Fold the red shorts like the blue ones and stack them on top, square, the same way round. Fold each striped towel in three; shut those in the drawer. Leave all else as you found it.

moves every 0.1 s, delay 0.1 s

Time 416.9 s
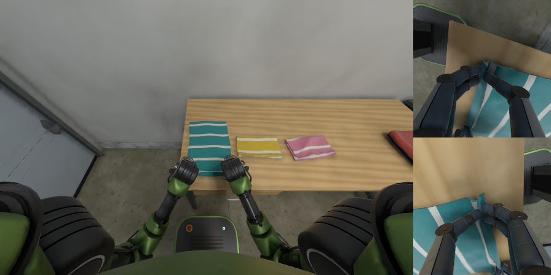C555 R527682315500600500486500401000t500492643i512507645m488508644e562659227 L477682312500600500480500598001t500509643i512492645m488491645e437659228 E500554

R500480508 L500479508
R501477509500502500500 L500477509500503500500
R501476513499501500500 L500476514499502500500
R500475518498501500500 L500476519498501500500
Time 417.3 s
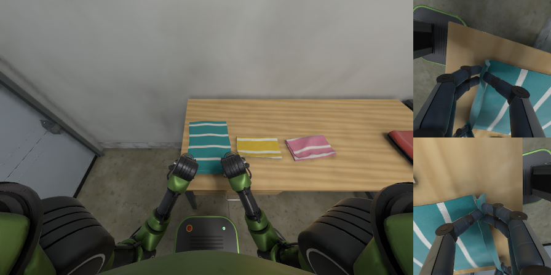C555 R527677317500600500485500401000t500493643i512507644m488508644e560660231 L477677314501600500482500598000t500509643i512492645m488491645e439660232 E500554

R500475522497500500500 L500475524497500500500
R500476524497500500500 L500476526497500500500
R500480527496500500500 L500480529496500500500
R500484529495500499500 L500485531495500500500
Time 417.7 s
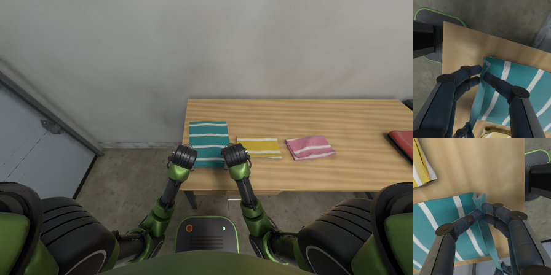C555 R527669323500600497484497401000t500493643i512507644m488508644e554660242 L477669321501600497483503598000t500509643i512492645m488491645e446660242 E500554

R500488531495500500500 L500488533495500501500
R500490532494500500500 L500490534494500500500
R501495530494500500500 L500495532494500500500
R500500528494500500500 L500500529494500500500
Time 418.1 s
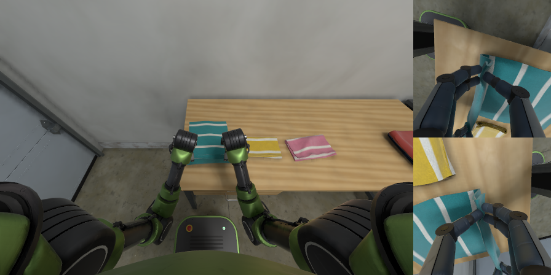C555 R527665333500600491484491402000t500493643i512507644m488508644e549659256 L477665332500600491483509598000t500509643i512491645m488491645e452659256 E500554

R500504526494500500500 L500504526494500500500i500514493
R500506525494500500500 L500505524494500500500
R501506524493500500500 L500505524493500500500
R501507524493500500500 L500506524493500500500
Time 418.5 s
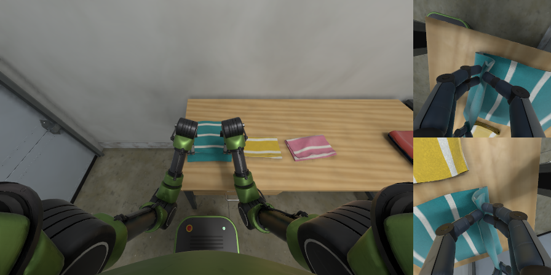C555 R527665342500599484484484403000t500493642i512507644m488508644e546656266 L477665341501599483483516597000t500509643i512491645m488491645e455656266 E500554

R500510524493500500500 L500510524493500500500
R500513523493500500500 L500514523493500500500
R500516522493500499500 L500517523493500500500
R500518522493500500500 L500518522493500500500
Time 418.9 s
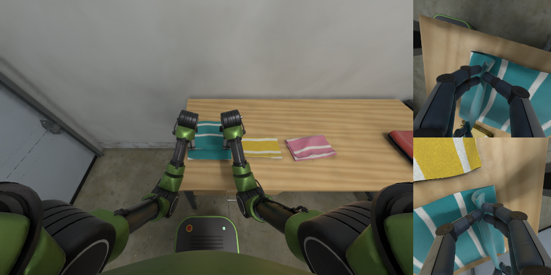C555 R527669350500597475484475404000t500493642i512507644m488508644e545653275 L477669349500597475483525595000t500509643i512491645m488491645e456653275 E500554

R500522520494500500500 L500521520494500500500
R500523518495500500500 L500523517495500500500
R500518511 L500518511
R500509505
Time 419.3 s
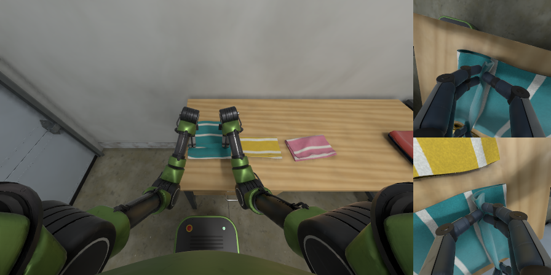C555 R527675357501594467484468407000t500493642i512507645m488508644e544650281 L477675356500594467483532593000t500508642i512491645m488491645e457650281 E500554

R500503500500500500500
L500499499500500500500
L500499499
hold
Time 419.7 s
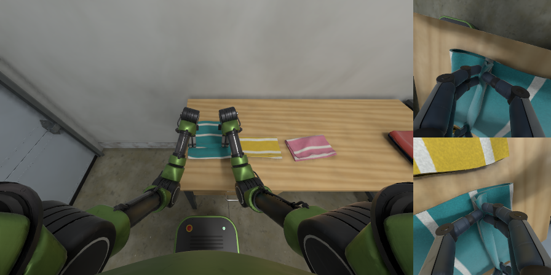C555 R527678358501594466484466407000t500493642i512507645m488508644e544649282 L477678357500594466483534593000t500508642i512491645m488491645e457649282 E500554

hold
hold
R501498502505500500500t500515492 L499498502506500500500t500484492
R501497505511500500500t500508496i500495497m500494497 L499497506511500500500t500492496i500507496m500508496
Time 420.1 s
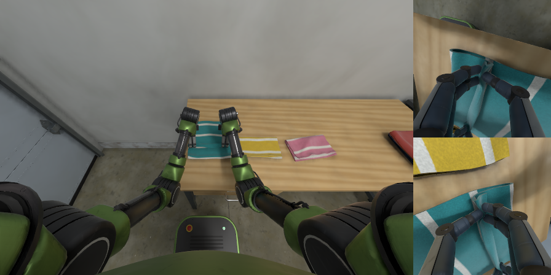C555 R527678358501594466484466407000t500493642i512507645m488508644e544649282 L477678357500594466483534592000t500508642i512491645m488491645e457649282 E500554

R502496507515500500500t500492501i500508501m500507501 L499496508515500500500t500507501i500493500m500494500
R502496508517500500500t500481503i500517502m500517502 L499496509517500500500t500517503i500484501m500484501
R502495508518500500500t500479503i500518502m500518502 L499496509518500500500t500519503i500483501m500483501
R502496508517500500500t500485502i500513501m500513501 L499497508517500500500i500487501
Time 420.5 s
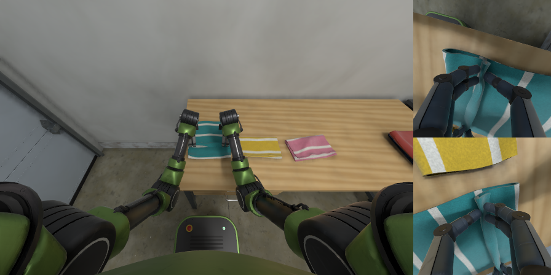C555 R527677361501598479484480403011t500486643i512514645m488514645e545652278 L477677360500598479483520596011t500514643i512486645m488486645e457651278 E500554

R502497505512500500500t500494500i500506500m500505500 L500497506512500500500t500506501i500495501m500495501
R501498503t500499500
L500499501
hold
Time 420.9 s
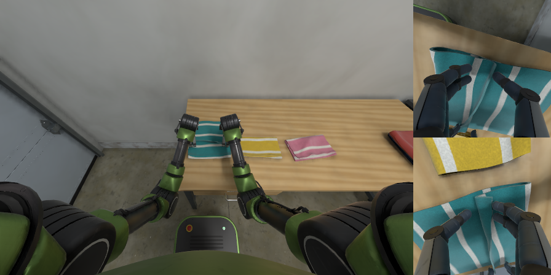C555 R528676364500600494484494401037t500472645i512526646m488526646e546654273 L477676363500600494483506598037t500528646i512474647m488474647e456653273 E500554

hold
hold
R500496500 L499496501
R500493502 L500494504
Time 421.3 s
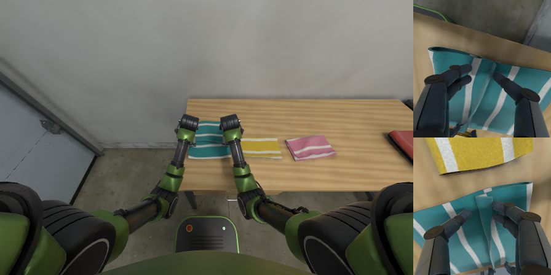C555 R528676364500600495484495401037t500472645i512527646m488526646e546654273 L477676363500600495483505598037t500528646i512474647m488474647e456653273 E500554

R500491508 L500492511
R500492514 L500493518
R500495519 L500495523
R500498523 L500498524
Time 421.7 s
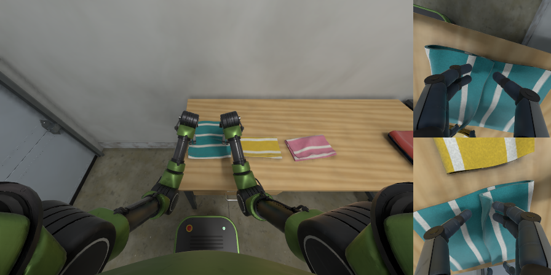C555 R528674367500600494484495401037t500472645i512527646m488526646e545653276 L477674368500600495483505598037t500528646i512474647m488474647e456652276 E500554

R499500524 L500499524
R499500525 L500499525
R497500529502500500500 L499499528502500500500
R495500534 L499499532
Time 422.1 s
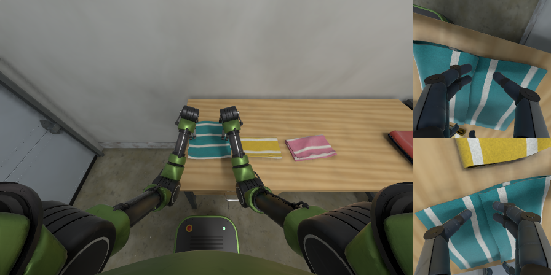C555 R528674375500600494484494401037t500473645i512527646m488526646e544650282 L477674376500600494483506598037t500528646i512474647m488474647e457649283 E500554

R494499538503499500500 L499499535503499500500
R493499539504499500500 L500499536504499500500
R493499539504499500500 L500499537504499500500
R493499539504499500500 L500499536504499500500
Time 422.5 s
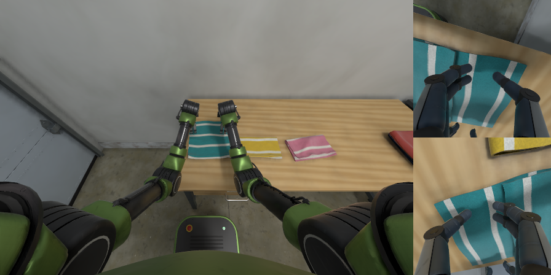C555 R526674388501600497485497401037t500473645i512527646m488526646e543644290 L476674388500600497482503598037t500528646i512474647m488474647e458644290 E500554

R495500536 L499500534
R497502533 L499502531
R499504530 L499504530
R500504528 L500504527
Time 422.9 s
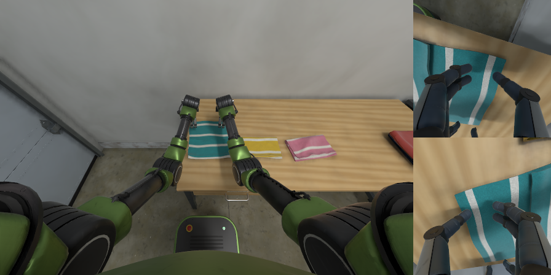C555 R524675400501600499486499401037t500473645i512527646m488526646e541638299 L476675399500600499481501598037t500528646i512474647m488474647e459638298 E500554

R500503519 L500503519
hold
R500499502
hold
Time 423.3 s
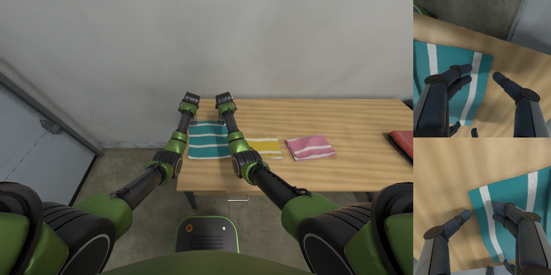C555 R524676406501600499486499401037t500473645i512527646m488526646e540632305 L476676405500600500481500598037t500528646i512474647m488474647e460632304 E500554

hold
L500499499
R501504499 L500503498
R501512500 L500511495
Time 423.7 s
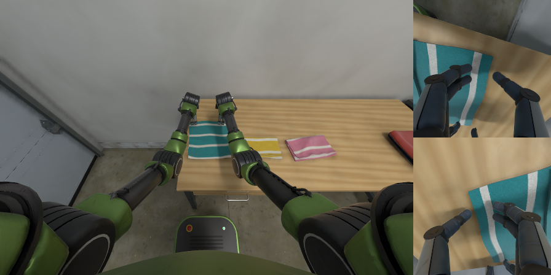C555 R524676406501600500486500401037t500473645i512527646m488526646e540632305 L476676405500600500481500598037t500528646i512474647m488474647e460632304 E500554

R502516499 L500516493
R501516499 L500516494
R501512499 L500511497
L500507498
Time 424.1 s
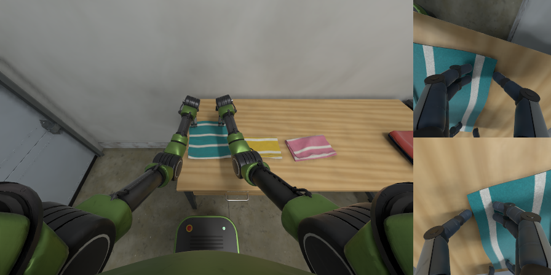C555 R524681406501600500486500401037t500473645i512527646m488526646e540633305 L476681404500600500481500598037t500528646i512474647m488474647e460634303 E500554

Ri500499500
L500503499
Ri500499501 Li500499500m500499500
Rm500500501
R500502499t500504501i500497501m500497501 Lt500495500i500504500m500504500
